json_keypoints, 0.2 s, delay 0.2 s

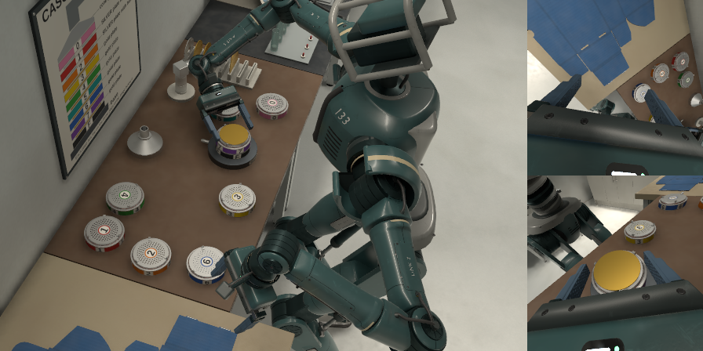R 358 -191 841, -51 78 -38, 84 55 0, 94. L 335 447 1014, 36 -8 -93, 45 -86 25, 110. Base. Camera 344 1127 2141, -4 -67 -74, -100 -3 9
{"right": {"points": [418.7, -283.8, 886.6, 310.1, -221.9, 841.4, 405.9, -159.6, 841.1]}, "left": {"points": [291.0, 456.4, 1125.0, 363.9, 391.2, 1029.8, 305.6, 502.8, 997.4]}, "base": [0.0, 0.0, 0.000]}

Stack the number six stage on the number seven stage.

{"right": {"points": [419.0, -281.6, 901.8, 303.7, -224.0, 856.8, 412.6, -153.0, 856.4]}, "left": {"points": [290.8, 456.3, 1124.8, 363.7, 391.1, 1029.7, 305.3, 502.7, 997.3]}}
